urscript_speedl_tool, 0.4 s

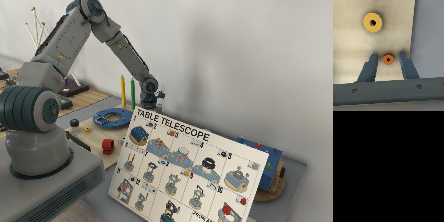R -72 598 989, -1 100 0, 84 1 -55, 39. Base. Camera 619, 0 45 89, 100 -1 0

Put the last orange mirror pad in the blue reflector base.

speedl(in_tool([-0.002, -0.001, 0.002, 0.00, 0.00, 0.00]), a=5)
rq_move(164)
set_base([0.000, 0.000, 0.000])
